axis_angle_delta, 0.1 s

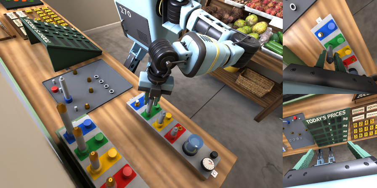R 438 -193 374, 0 0 -100, 0 -100 0, 110. L 408 461 117, 0 0 -100, -66 75 0, 26. Base. Camera 739 676 575, -53 -43 -73, -72 68 12

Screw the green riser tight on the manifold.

right position: 0.0 0.0 0.0
left position: 0.0 0.0 0.0; rotation: 0.00 0.00 1.00 27.0
base: 0.0 0.0 0.0
